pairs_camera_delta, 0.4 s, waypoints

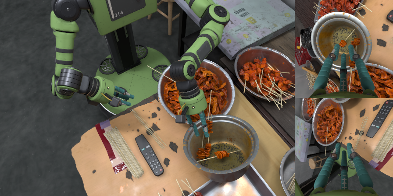R -70 5 865, 70 26 66, -8 95 -29, 20. L 190 115 814, 36 87 35, -92 27 27, 28. Camera 1504, -8 -48 -87

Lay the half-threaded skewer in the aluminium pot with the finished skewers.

R: position x=+0 y=+0 z=+0 rotation rx=+0.0 ry=+0.0 rz=+0.1 | L: position x=-2 y=-6 z=-5 rotation rx=+0.2 ry=-0.2 rz=+0.1
